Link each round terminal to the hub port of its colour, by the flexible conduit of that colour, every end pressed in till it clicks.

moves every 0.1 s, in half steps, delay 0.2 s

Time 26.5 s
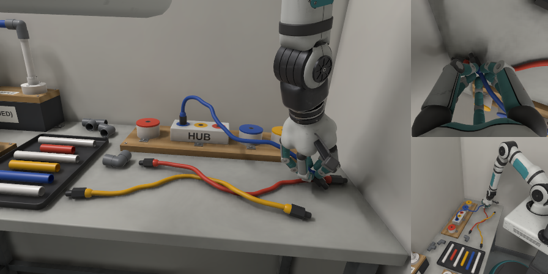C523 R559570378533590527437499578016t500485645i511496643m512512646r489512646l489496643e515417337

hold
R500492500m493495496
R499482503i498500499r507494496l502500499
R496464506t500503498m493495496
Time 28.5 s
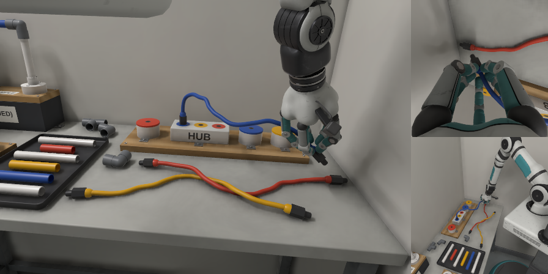C523 R557556381533590527437499578020t500484647i515495646m511515648r488515648l485495647e510406334

R475484550500500524500m493498497
R466480565500500533500m493498497r509498497
R465478572500500538500r510498497
R466478569505500538500m492497497r510498496
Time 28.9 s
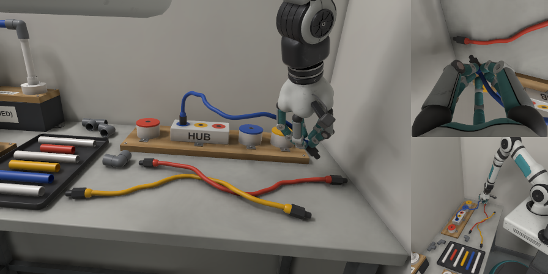C523 R554555387524593527438493578019t500484647i515495646m511514647r488514647l485495647e509405335

R469480561509498538500r510498496
R473480555515496537500r510498496
R475482550518496538500m491498497r511498496
R477484546521498534500
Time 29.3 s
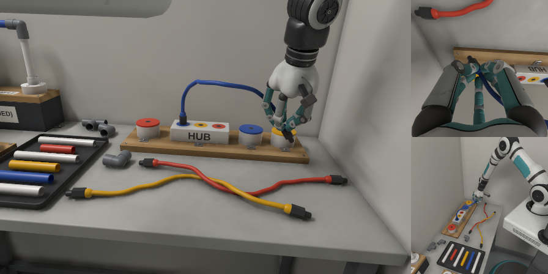C523 R546551402498596529442475578018t500484647i515495646m511513647r488513647l485495647e509408337

R479486545524496533500r512498496
R480488542526496532500m490498497
R480492538525496530500
R482496533523498525500m490498496r513498495
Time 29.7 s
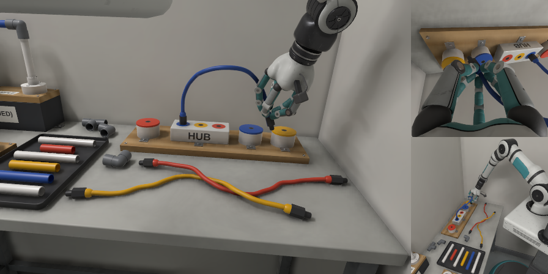C523 R539547413474587542449451571018t500484647i515495646m511513647r488513647l485495647e513414338

R486498527520498519500
R489502519518498514500m489498496
R494506510511500510500m489498496r513499495
R496510502r514499495
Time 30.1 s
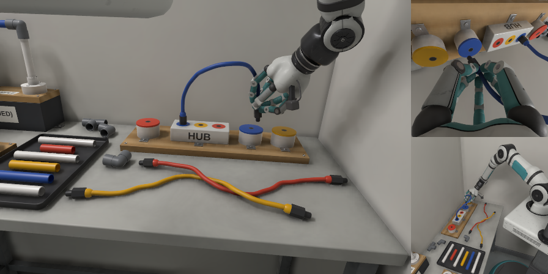C523 R535546422456572555460430559018t500484647i515495646m511513647r489513647l485495647e517424339

R499508498
R498506496m488498496
R499502498r515499495
R499500498
